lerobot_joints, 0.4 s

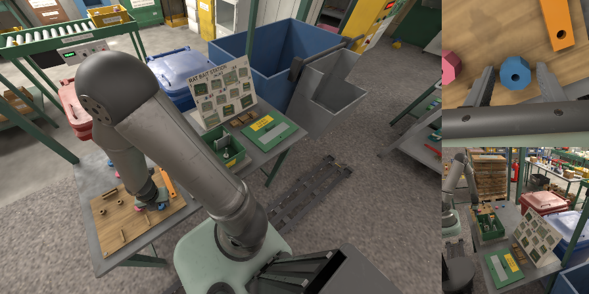R joints -27 30 9 138 -20 14 75, 316 189 17, 0 -1 -100, -37 -93 0, 52. Torso joints 528. Base. Camera -8 107 722, 48 -34 -80, -58 -82 0
{"j1.pos": -26.6, "j2.pos": 29.5, "j3.pos": 8.8, "j4.pos": 138.0, "j5.pos": -20.1, "j6.pos": 13.6, "j7.pos": 75.5, "grip.pos": 47, "t1.pos": 527.6, "forward.pos": 0.0, "left.pos": 0.0, "turn_left.pos": 0.0}

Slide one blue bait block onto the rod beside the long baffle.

{"j1.pos": -26.6, "j2.pos": 29.5, "j3.pos": 8.8, "j4.pos": 138.0, "j5.pos": -20.1, "j6.pos": 13.6, "j7.pos": 75.4, "grip.pos": 29, "t1.pos": 527.6, "forward.pos": 0.0, "left.pos": 0.2, "turn_left.pos": 0.0}
